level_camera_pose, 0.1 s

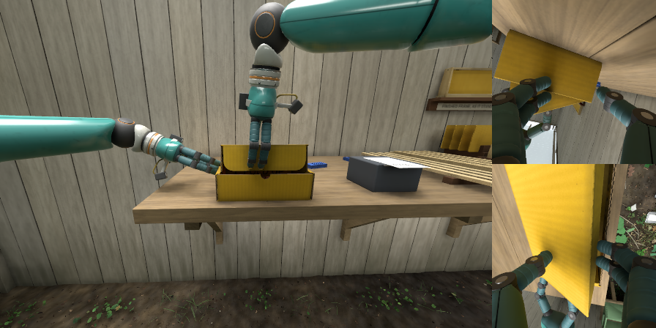R 21 71 384, -9 97 23, 3 23 -97, 57, tips 0 -37 145, 12 37 147, -12 37 147. L -90 115 441, 91 39 10, -20 24 95, 60, tips 0 39 146, 12 -38 147, -12 -38 147. Base. Head 3 14. Camera 172, 0 24 97, 100 0 0
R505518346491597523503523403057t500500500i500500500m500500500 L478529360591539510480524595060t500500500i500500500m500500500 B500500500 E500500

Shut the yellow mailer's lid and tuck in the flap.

R506520345491598519503520402045t500501500i500499500m500498500 L477533360590542510479522595045t500501500i500496500m500514499
